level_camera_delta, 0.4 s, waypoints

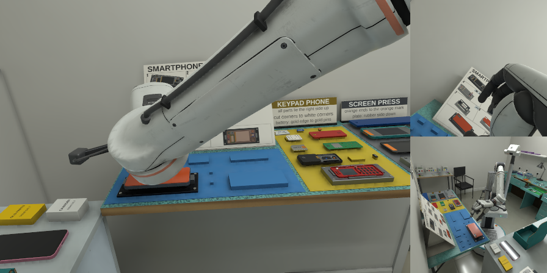R -133 223 586, -8 70 71, -9 -72 69, 42, tips 21 23 172, 21 110 172, 9 62 105, -14 57 94, -30 56 84. Camera 378, -2 39 92, 100 6 0

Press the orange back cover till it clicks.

done
